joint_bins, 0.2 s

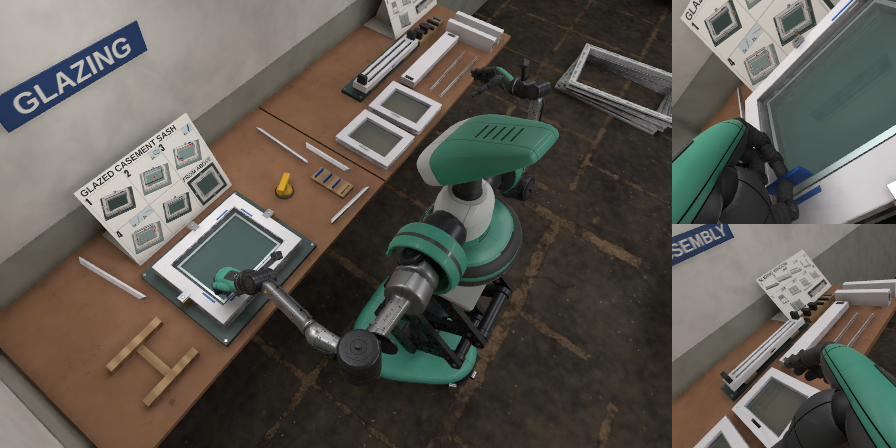R joints -16 29 98 135 81 -91 60, 253 -527 303, 78 35 -52, 41 -91 0, 96, tips 15 -12 123, 21 106 124, 4 106 125, -13 107 122, -28 104 102. L joints 52 98 -55 109 64 -39 28, 500 494 78, 8 16 -98, -99 -4 -9, 0, tips 18 -37 106, 19 -53 108, 6 -45 65, -10 -43 57, -22 -41 52. Torso joints 202. Base. Camera -4 783 1263, 27 -47 -84, -82 -57 5

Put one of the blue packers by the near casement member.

128 128 128 128 128 128 128 255 128 128 128 128 128 128 128 128 128 128 128 128 128 128 128 126 128 125 129 121 133 135 0 128 128 128 128 128 128 128 128 128 128 128 128 128 128 128 128 128 128 128
